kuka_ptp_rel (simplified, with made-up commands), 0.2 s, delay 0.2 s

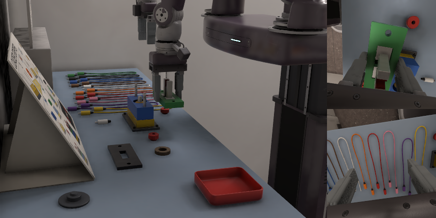R joints 52 8 31 119 0 22 -52, 234 -413 1059, 0 0 -100, 0 100 0, 94. L joints -49 24 49 91 0 17 -44, 279 -66 948, -1 1 -100, 100 -6 -1, 52. Torso joints 837. Base. Camera 671 1015 1264, -32 -90 -29, -94 33 1

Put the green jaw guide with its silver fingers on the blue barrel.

R: PTP_REL {A1 0.01, A2 0.06, A3 -0.01, A4 -0.06, A5 0.00, A6 0.02, A7 -0.01}
L: PTP_REL {A1 -0.21, A2 4.75, A3 -4.68, A4 -6.90, A5 -0.06, A6 6.85, A7 0.27}
L: GRIP(45.9)
